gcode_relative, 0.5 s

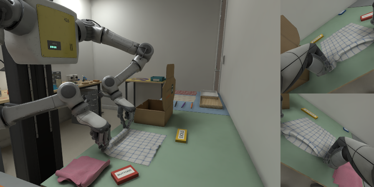R 435 -145 24, 0 7 -100, 100 0 0, 0, tips 18 46 132, 18 61 134, 7 48 68, -11 47 60. L 435 72 24, 1 -7 -100, -100 -1 -1, 0, tips 17 -43 133, 18 -58 134, 7 -49 67, -11 -46 60. Base. Camera 782 -637 344, -35 92 -19, 93 36 0

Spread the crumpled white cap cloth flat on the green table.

T1 G91 G1 X-0.1 Y-0.2 Z-0.5 A0.0 B0.0 C0.0 S0.3
T2 G91 G1 X-0.4 Y-0.1 Z-0.6
